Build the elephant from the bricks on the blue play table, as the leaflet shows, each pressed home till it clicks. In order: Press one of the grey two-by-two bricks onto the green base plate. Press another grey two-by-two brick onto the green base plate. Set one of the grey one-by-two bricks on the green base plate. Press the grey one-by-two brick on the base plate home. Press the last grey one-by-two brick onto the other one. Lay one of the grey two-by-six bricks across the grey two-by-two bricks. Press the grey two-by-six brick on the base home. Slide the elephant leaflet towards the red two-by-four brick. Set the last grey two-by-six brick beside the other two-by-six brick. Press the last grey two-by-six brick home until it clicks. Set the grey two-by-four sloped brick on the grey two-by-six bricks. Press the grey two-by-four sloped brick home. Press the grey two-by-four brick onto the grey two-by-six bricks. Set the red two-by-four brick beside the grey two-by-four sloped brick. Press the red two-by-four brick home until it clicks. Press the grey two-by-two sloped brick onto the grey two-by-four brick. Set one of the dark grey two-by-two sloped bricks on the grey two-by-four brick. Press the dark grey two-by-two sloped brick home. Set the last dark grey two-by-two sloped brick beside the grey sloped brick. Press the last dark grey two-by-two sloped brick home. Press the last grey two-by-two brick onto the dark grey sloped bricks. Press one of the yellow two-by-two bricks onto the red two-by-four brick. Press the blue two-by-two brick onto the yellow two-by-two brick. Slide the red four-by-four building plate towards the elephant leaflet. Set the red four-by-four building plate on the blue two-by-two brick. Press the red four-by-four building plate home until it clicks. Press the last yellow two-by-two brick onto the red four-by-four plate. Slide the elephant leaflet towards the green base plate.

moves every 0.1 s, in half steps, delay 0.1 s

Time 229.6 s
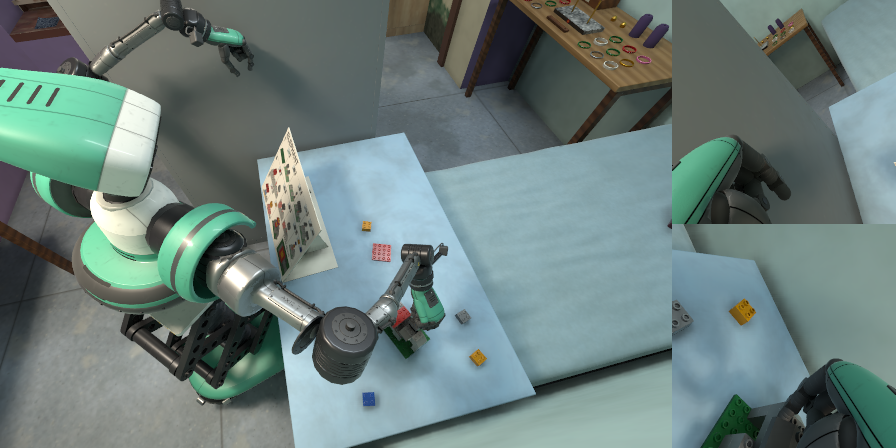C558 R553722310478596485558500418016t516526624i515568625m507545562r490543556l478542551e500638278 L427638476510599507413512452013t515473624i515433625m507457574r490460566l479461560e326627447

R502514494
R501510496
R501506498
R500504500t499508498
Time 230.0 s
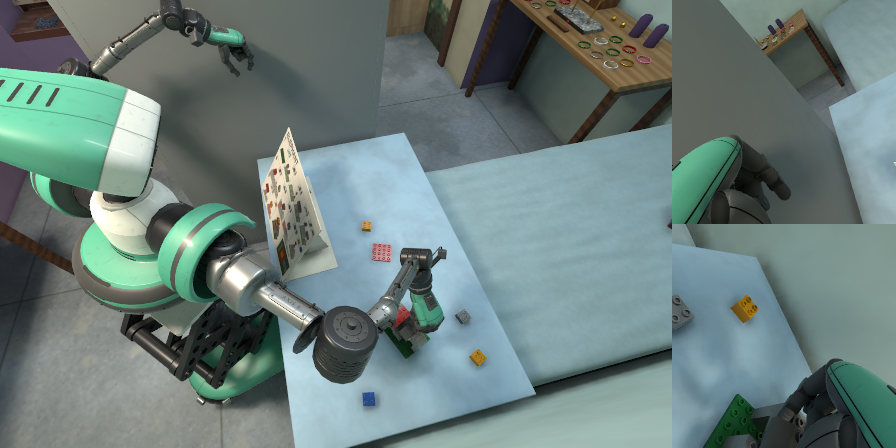C558 R553725309478596485558500419016t516526624i515568625m507545562r490543556l478542551e500639278 L427638476510599507413512452013t515473624i515433625m507457574r490460566l479461560e326627447

hold
R500502500
R499500498
R497500497
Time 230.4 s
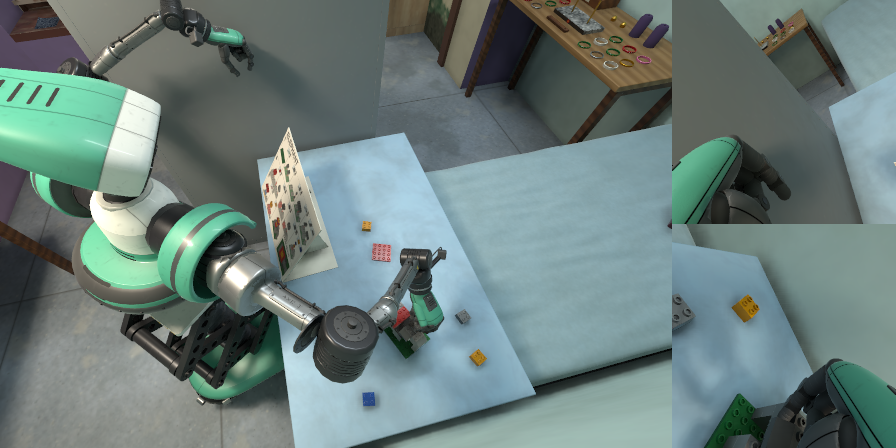C558 R553725309478596485558500419016t515526624i515568625m507545562r490543556l478542551e501639279 L427638476510599507413512452013t515473624i515433625m507457574r490460566l479461560e326627447

hold
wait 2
Rt501504499i501496499
Rt500499500i500499500
Ri500501500
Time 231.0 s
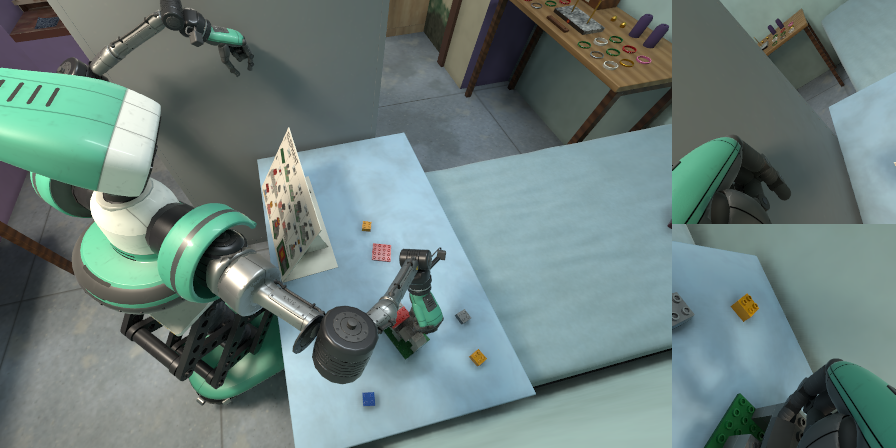C558 R553725308478596485558500419016t515526624i515568625m507545562r490543556l478542551e500639278 L427638476510599507413512452013t515473624i515433625m507457574r490460566l479461560e326627447

Rt500498500i500502500
Rt500498500i500502500
R500498500t500497500i500503500
R500492500t500496500i500504500m500499502r500499502l500499501
R500482500m500499506r500499504l500499503
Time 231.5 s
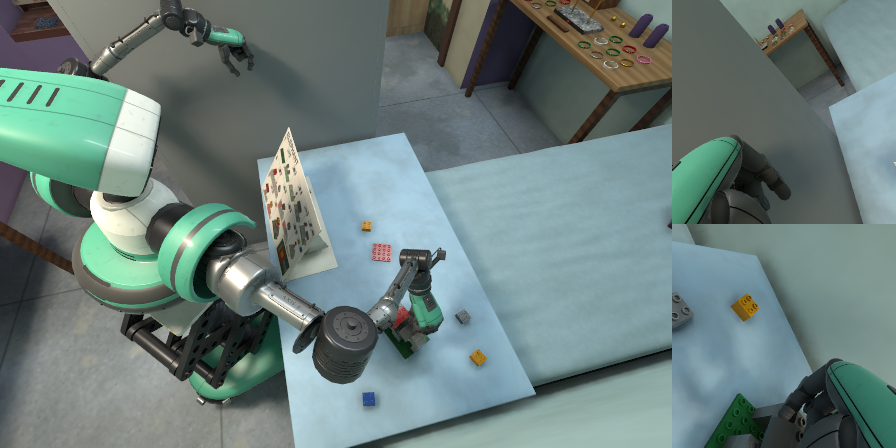C558 R553725308478596485558500419020t515523624i515571625m507545562r490543556l478542551e500639278 L427638476510599507413512452013t515473624i515433625m507457574r490460566l479461560e326627447

R500464500m500500507l500498506
R501454498501500498500m500500506r500499506
R499464487506500491500t500499500m500500506l500499502
R500484477510500484500r500500504l501500502
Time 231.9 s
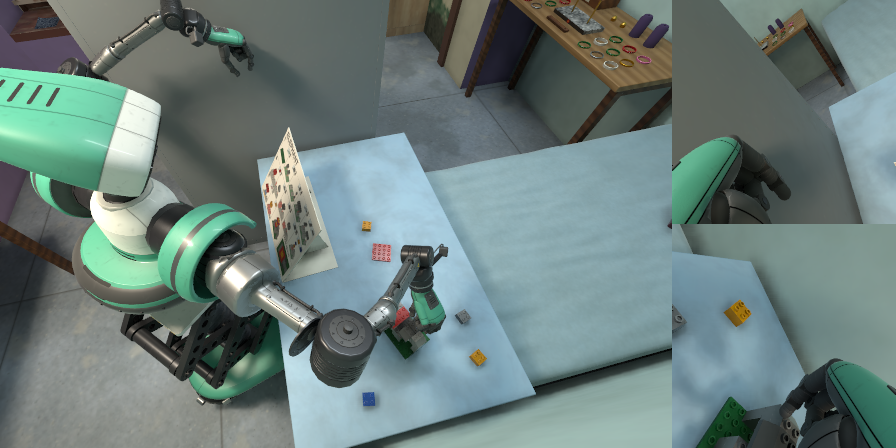C558 R553719308479597485558500419024t515520624i515574625m507544569r490541560l478540556e499637276 L427638476510599507413512452013t515473624i515433625m507457574r490460566l479461560e326627447

R500496469516500479500m500500503r500500502
R500498467516500477500r500500502
R500500469516500477500l500500502
R500504477513500483500m500500501r500500502
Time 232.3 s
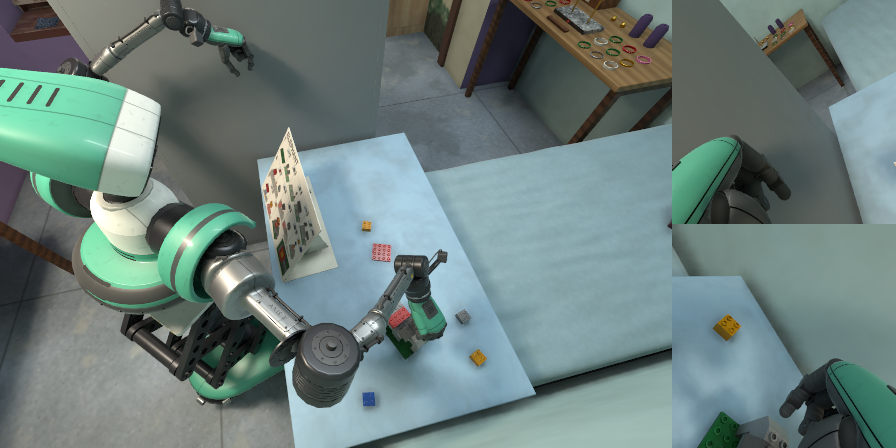C558 R553717303492599494558500419025t515519624i515574625m507544573r490541564l479539557e492632269 L427638476510599507413512452013t515473624i515433625m507457574r490460566l479461560e326627447

R499504487
R501502496503500497500
hold
R500500500r500499500
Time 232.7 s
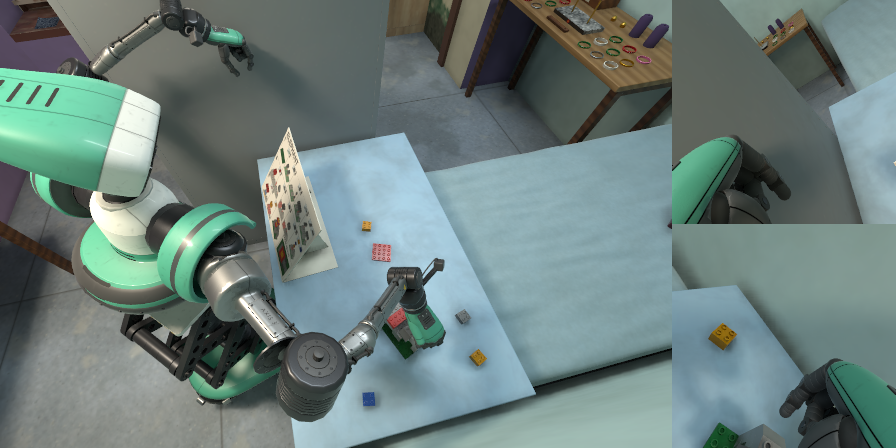C558 R553718300500600500558500419025t515519624i515574625m507544574r490541566l478539559e488630266 L427638476510599507413512452013t515473624i515433625m507457574r490460566l479461560e326627447

hold
R498506499
R501510498
R501512498
R501510498
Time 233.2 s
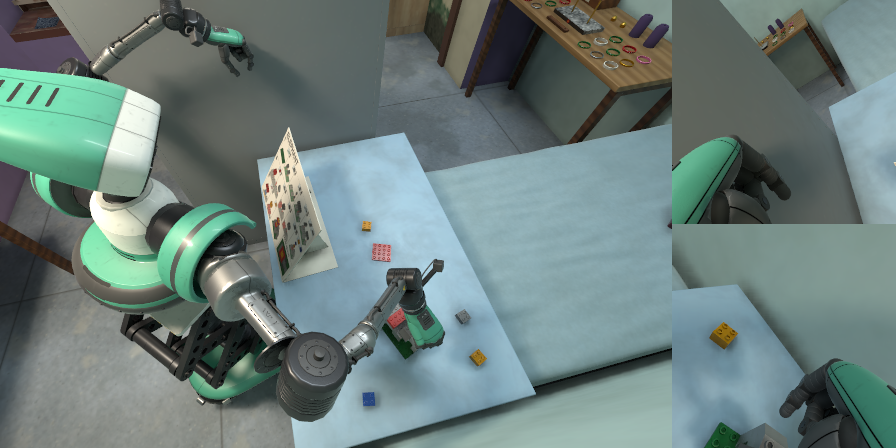C558 R553719300500600500558500419025t515519624i515574625m507544574r490540566l478539559e488630266 L427638476510599507413512452013t515473624i515433625m507457574r490460566l479461560e326627447

R500510500
R500510500
R498512499
R500512500t500499501
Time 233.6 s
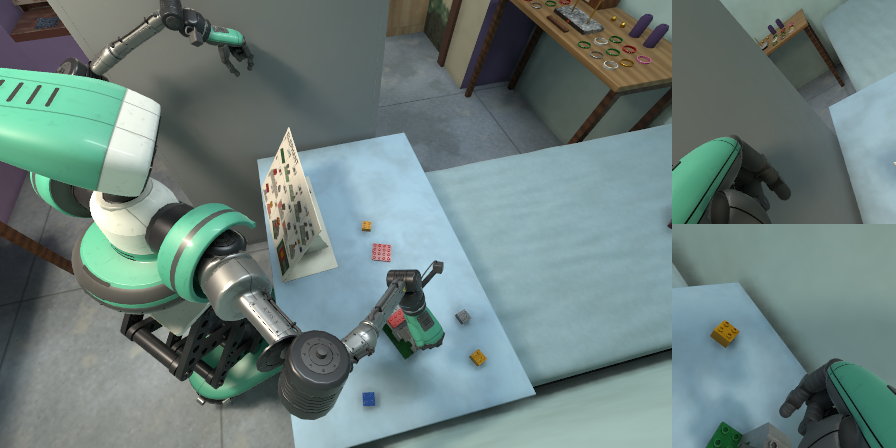C558 R554721300500600500558500419024t515520624i515574625m507544574r490540566l478539559e489630266 L427638476510599507413512452013t515473624i515433625m507457574r490460566l479461560e326627447

R500510500t501499501
R500508500
R500494500t502498501
R500482500e492502492
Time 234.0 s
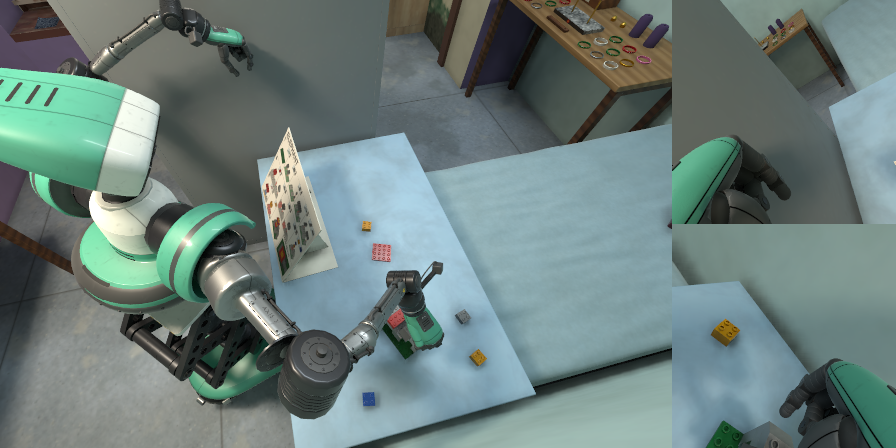C558 R553721300500600500558500418024t514520624i515574625m507544574r490540566l478539559e489630266 L427638476510599507413512452013t515473624i515433625m507457574r490460566l479461560e326627447

R499472502
R497472505
R487484526t499501500
R480498544
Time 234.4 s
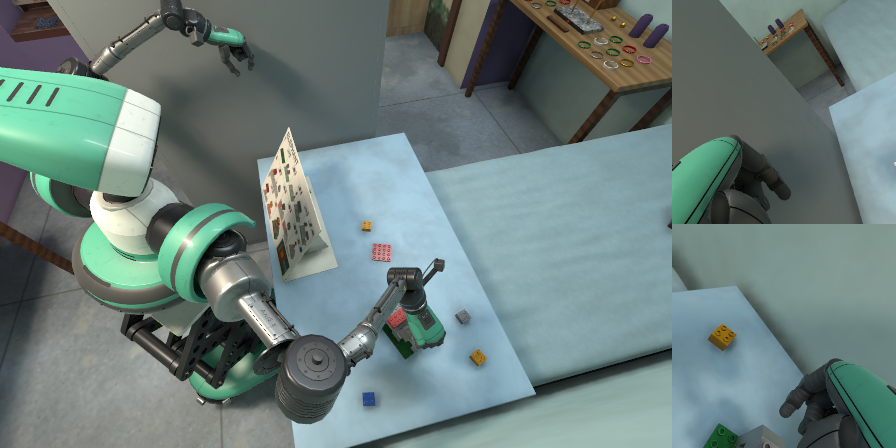C558 R553717300500600500558500419026t516518625i515574625m507544574r490540566l478539559e487630265 L427637476510599507413512452013t515473624i515433625m507457574r490460566l479461560e326627447

R484504537
R494502515
hold
hold
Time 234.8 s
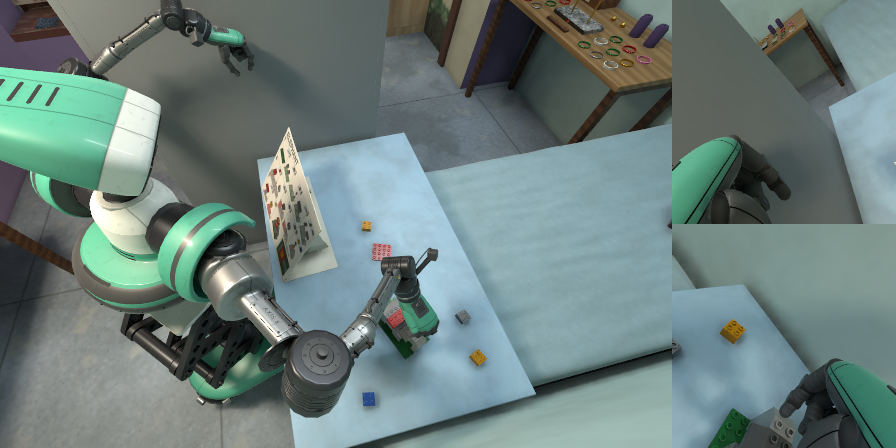C558 R551717307500600500558500419026t515519625i515574625m507544574r490540566l478539559e490631267 L427638476510599507413512452013t515473624i515433625m507457574r490460566l479461560e326627447

R510496503500490500500t500498499i500502500
R525492507500480500500t500492499i500508500
R543492511500464500500t500491500i500509500
R554496516500450500500
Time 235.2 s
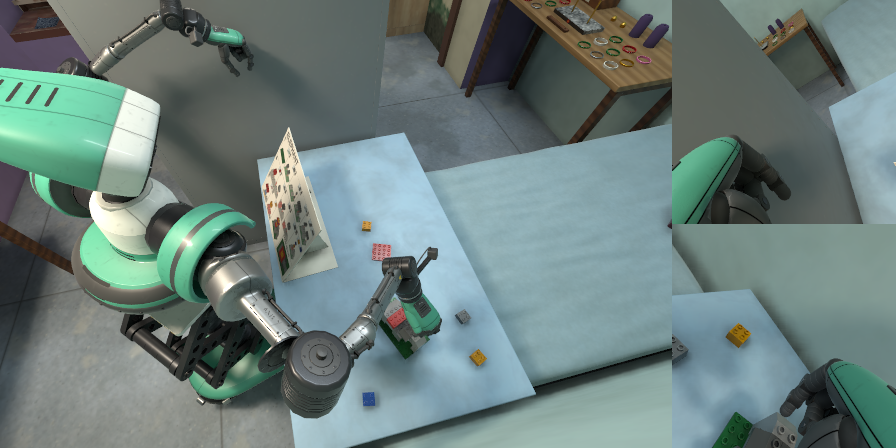C558 R552716307500600500562500421027t515518624i515575625m507544574r490540566l478539559e490631267 L427637476510599507413512452013t515473624i515433625m507457574r490460566l479461560e326627447

R563500519500440500500
R569504520500434500500
R571512521500432500500
R572518519500432500500
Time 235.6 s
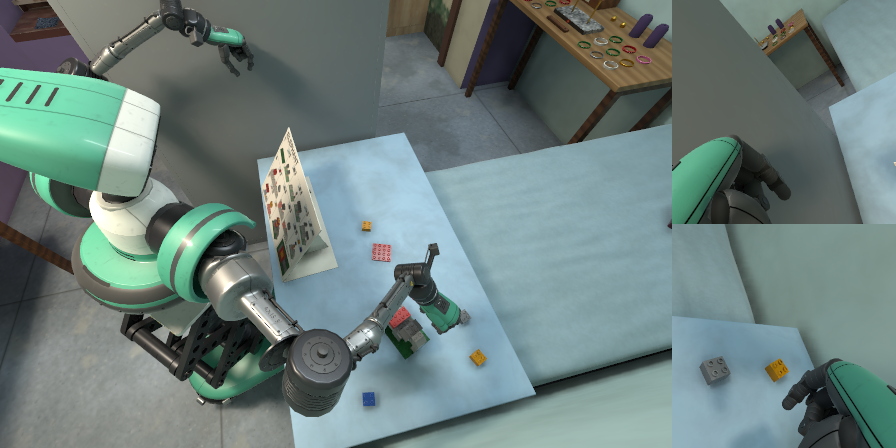C558 R563716310500600500585500448039t515510625i515584625m507544574r490540566l478539559e490630267 L427638476510599507413512452013t515473624i515433625m507457574r490460566l479461560e326627447

R567526520502432499500
R563532519502432499500e522522520
R556536515502436499500
R552536514501442498500
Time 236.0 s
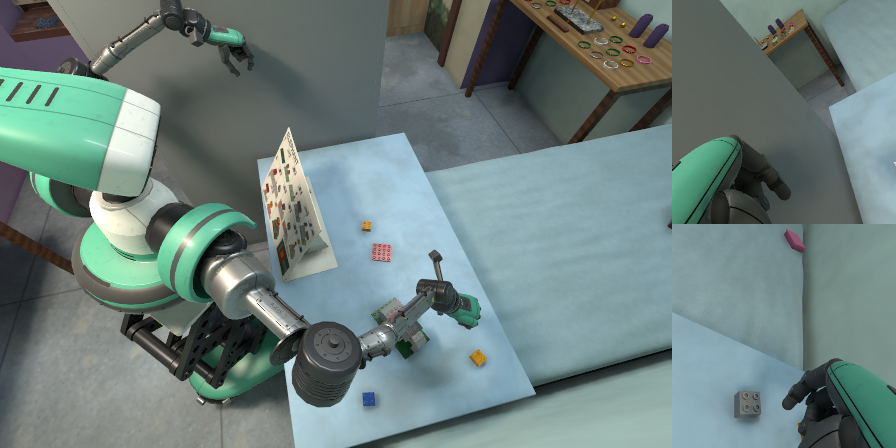C558 R579721315499600500600501499039t515510625i515584625m507544574r490540566l478539559e494633271 L427638476510599507413512452013t515473624i515433625m507457574r490460566l479461560e326627447

R546534512501448498500
R541530511501454498500
R533526509501464498500
R523526506501476498500
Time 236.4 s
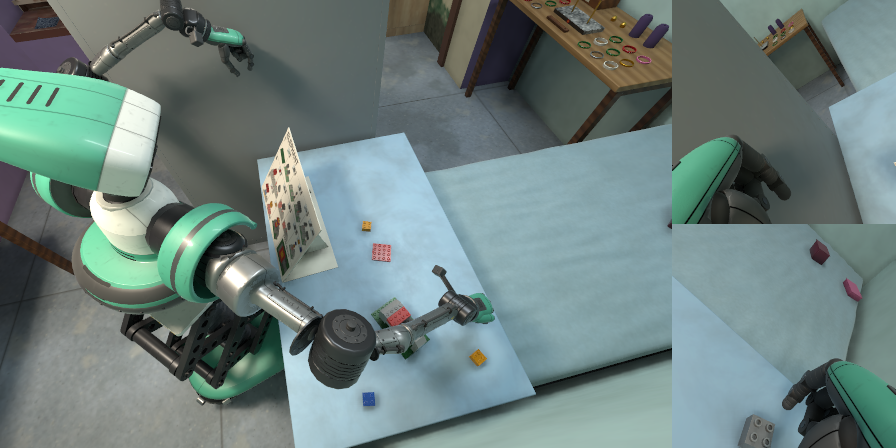C558 R588729317499600500593501536039t515510625i515584625m507544574r490540566l478539559e500639278 L427638476510599507413512452013t515473624i515433625m507457574r490460566l479461560e326627447

R514522504501486498500
hold
hold
hold
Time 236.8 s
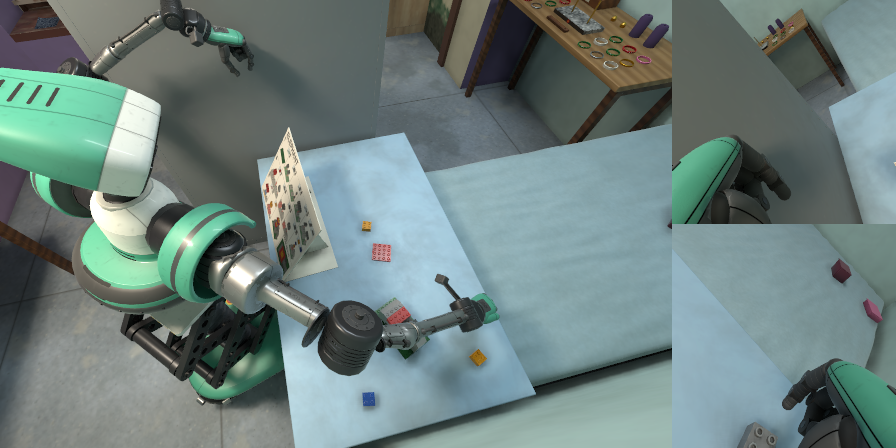C558 R592733318500600500588500547039t515510625i515584625m507544574r490540566l478539559e503642282 L427638476510599507413512452013t515473624i515433625m507457574r490460566l479461560e326627447

R496516499t500503500i500498500
R495532497t500509500i500492500
R494538498t500513500i500488500
R498530499t500511500i500488500
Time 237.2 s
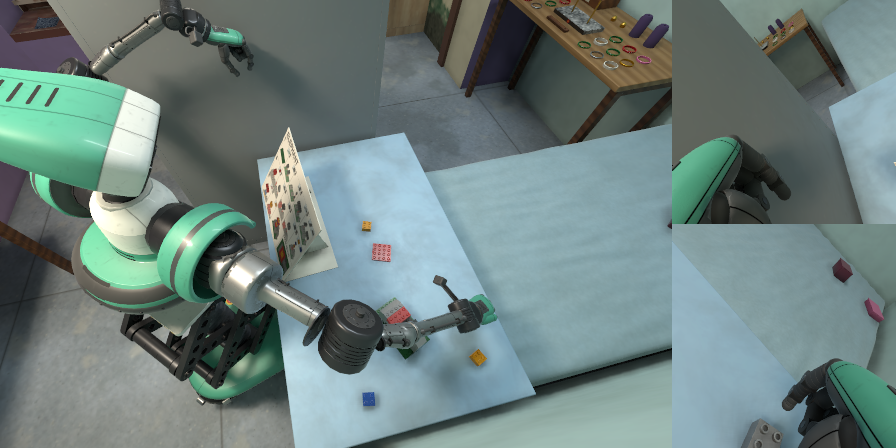C558 R591735318500600500588500547038t515511625i515583625m507544574r490540566l478539559e503643283 L427637476510599507413512452013t515473624i515433625m507457574r490460566l479461560e326627447

R500518500t500510500i500488500
R500510500t500509500i500495500
Rt500504500i500495500
Rt501503499i501495499
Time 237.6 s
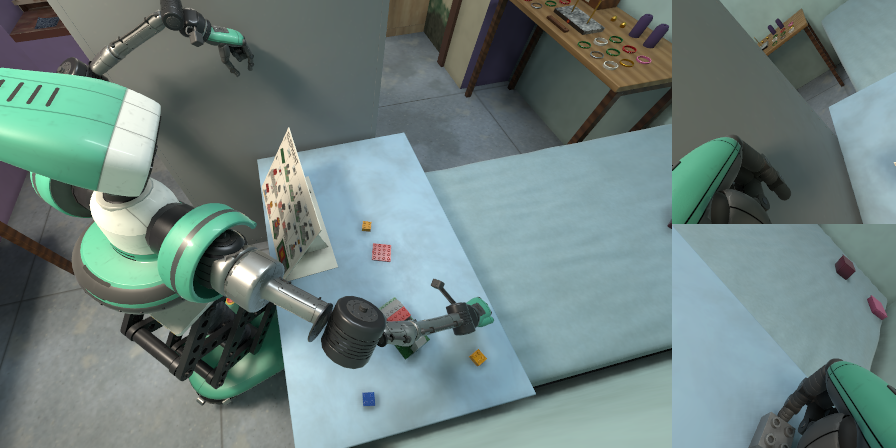C558 R591740318500600500588500547017t515524625i515568626m507544574r490540566l478539559e504645285 L427638476510599507413512452013t515473624i515433625m507457574r490460566l479461560e326627447

Rt501511496i502486496m500500497r500500498l500500498
Rt502520494i503478493r500500497
Rt502522493i503478492m500500497l501500497
Rt502523493i504478493m500500497r500500497
Rm500500497r500500497l501501498
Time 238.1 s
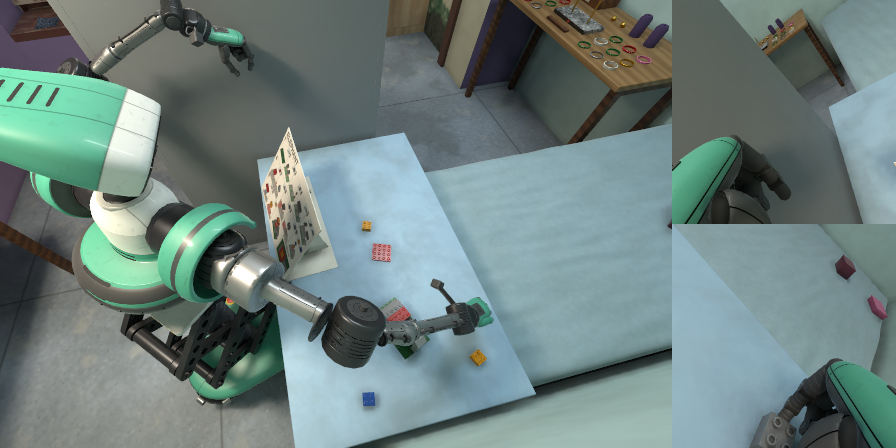C558 R591741318500600500588500547015t515525624i515566625m507544572r490540564l478539557e504645285 L427638476510599507413512452013t515473624i515433625m507457574r490460566l479461560e326627447

Rm500500497r500500497l501501498
Rm500500497r500500497l500500498
Rm500500497r500500497l500500498
hold
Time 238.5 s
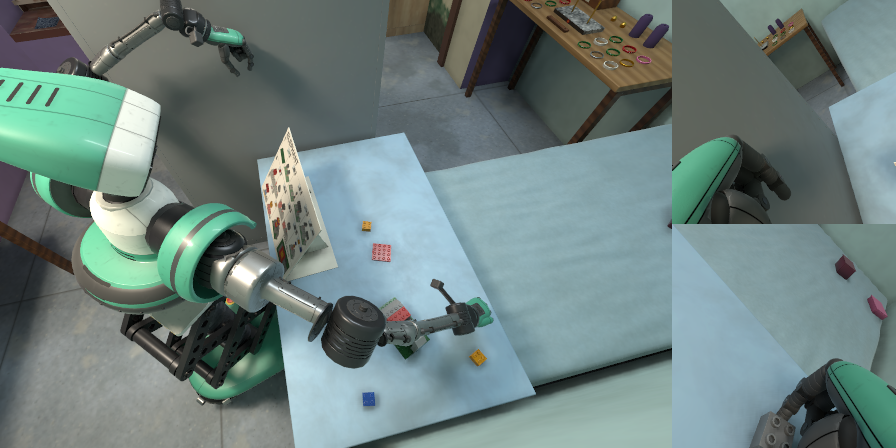C558 R591741318500600500588500547014t515526624i517566625m507544568r490540561l479540555e504645285 L427638476510599507413512452013t515473624i515433625m507457574r490460566l479461560e326627447

Rt503522493m500500497r500501498l500501498
R501496498
R501480498
R498460499m500501498r499501499l500501499
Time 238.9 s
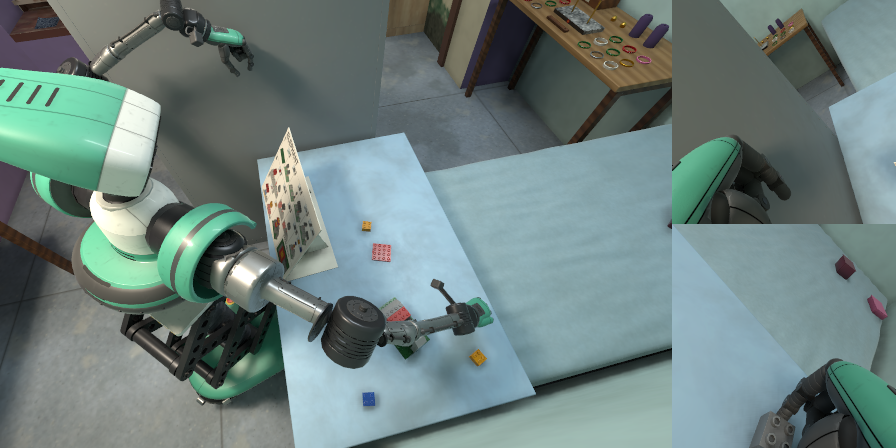C558 R591740318500600500588500547014t515526624i517567625m507544564r491540558l479541552e504645285 L427638476510599507413512452013t515473624i515433625m507457574r490460566l479461560e326627447

R483440495
R464426489500498500500
R439420480i502477492r500501499
R422424476502496501500e433444425
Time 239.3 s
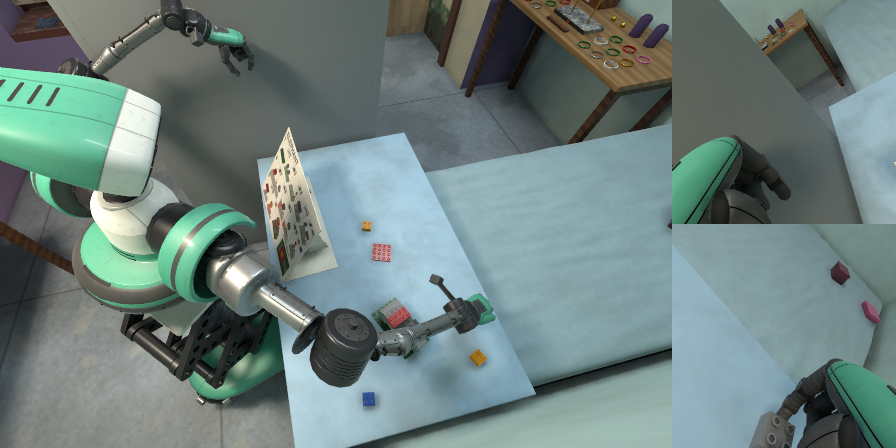C558 R588730317500600500588500547015t515526624i517567625m507545563r490541557l478542551e500639277 L427638476510599507413512452013t515473624i515433625m507457574r490460566l479461560e326627447

R407434470502496501500
R401444468502496501500
R396458469500496500500t503522493r500501499
R396472469500496500500
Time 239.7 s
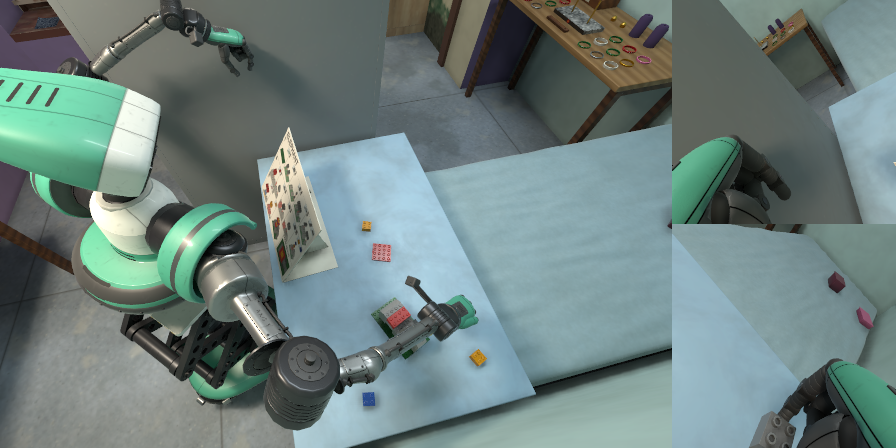C558 R568715310502600500587498549015t515526624i515567625m507545563r490542556l478542551e485626264 L427638476510599507413512452013t515473624i515433625m507457574r490460566l479461560e326627447

R406486471501496502500
R422498476501496502500
R444510483
R468518490
